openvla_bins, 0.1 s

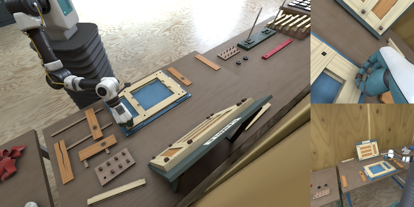R -138 106 811, 7 61 79, 62 59 -51, 2, tips 14 35 123, 16 59 124, 7 45 63, -10 41 57, -22 41 52. Base. Camera 1560, -6 -61 -79

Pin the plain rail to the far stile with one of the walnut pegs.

128 128 128 128 130 131 1 128 128 128 128 128 128 128 128 128 128 128 128 128 129 127 128 128 128
